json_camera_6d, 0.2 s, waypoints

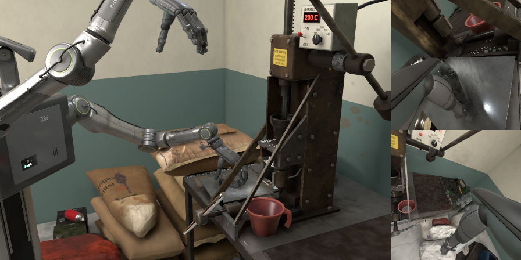R -41 -234 1038, 3 95 30, 92 10 -38, 114, tips 18 -13 147, 25 124 148, 5 125 149, -15 125 145, -33 123 122. L 160 232 1716, 2 95 31, -90 -11 42, 114, tips 18 11 147, 25 -122 149, 5 -123 149, -15 -124 145, -33 -122 123. Camera 817, -3 -95 -30
{"right": {"position": [-0.041, -0.234, 1.038], "rotation": [0.396, -0.284, 0.873, 0.918, 0.096, -0.385], "gripper": 0.114, "thumb": [0.018, -0.013, 0.147], "index": [0.025, 0.124, 0.148], "middle": [0.005, 0.125, 0.149], "ring": [-0.015, 0.125, 0.145], "little": [-0.033, 0.123, 0.122]}, "left": {"position": [0.160, 0.232, 1.716], "rotation": [-0.432, 0.286, -0.856, -0.902, -0.113, 0.417], "gripper": 0.114, "thumb": [0.018, 0.011, 0.147], "index": [0.025, -0.122, 0.149], "middle": [0.005, -0.123, 0.149], "ring": [-0.015, -0.124, 0.145], "little": [-0.033, -0.122, 0.123]}}

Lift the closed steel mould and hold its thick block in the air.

{"right": {"position": [-0.041, -0.234, 1.038], "rotation": [0.396, -0.285, 0.873, 0.918, 0.095, -0.385], "gripper": 0.114, "thumb": [0.018, -0.009, 0.148], "index": [0.025, 0.121, 0.149], "middle": [0.005, 0.121, 0.149], "ring": [-0.015, 0.122, 0.145], "little": [-0.033, 0.120, 0.124]}, "left": {"position": [0.160, 0.231, 1.717], "rotation": [-0.431, 0.286, -0.856, -0.902, -0.112, 0.417], "gripper": 0.111, "thumb": [0.018, 0.008, 0.148], "index": [0.025, -0.117, 0.150], "middle": [0.005, -0.120, 0.149], "ring": [-0.015, -0.120, 0.145], "little": [-0.033, -0.121, 0.124]}}
